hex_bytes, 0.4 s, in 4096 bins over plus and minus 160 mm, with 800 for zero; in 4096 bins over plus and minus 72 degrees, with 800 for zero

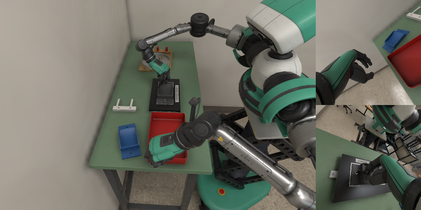R 21 622 810, 6 100 -3, 88 -7 -47, 0, tips 15 38 124, 24 53 126, 7 53 126, -10 43 56, -22 41 51. L 3 527 290, 0 100 -1, 100 0 -8, 21, tips 15 -29 124, 24 -65 125, 6 -64 125, -10 -40 66, -22 -39 60. Base. Camera 695, -1 71 71, 100 2 0

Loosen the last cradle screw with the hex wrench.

80683C80980381A6E9FFF800800800800800800800800800800800800800800800800800800800800800C89800800800800800800800800800800800800800800800800800800
